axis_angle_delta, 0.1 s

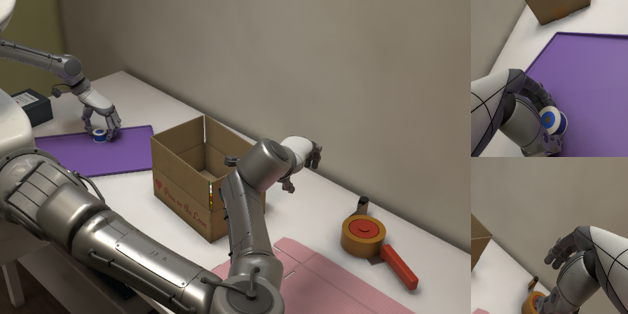R 608 -292 273, 40 14 -91, 85 31 42, 54, tips 13 16 134, 25 85 135, 6 86 135, -12 87 131. L 542 501 24, -6 7 -100, -63 77 9, 43, tips 14 -22 134, 25 -81 136, 7 -80 135, -11 -81 132. Base. Camera -207 -1058 1046, 54 64 -55, 77 -64 1

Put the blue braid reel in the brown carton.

right position: 0.0 0.0 0.0; rotation: 0.97 -0.26 0.00 0.1; gripper: 5.4; thumb: 0.0 0.0 0.0; index: 0.0 -0.1 0.0; middle: 0.0 0.1 0.1
left position: 0.0 0.0 0.0; gripper: 2.4; thumb: 0.0 -0.1 0.0; index: 0.0 0.2 0.0; middle: 0.0 0.1 0.0; ring: 0.0 0.6 0.0
base: 0.0 0.0 0.0
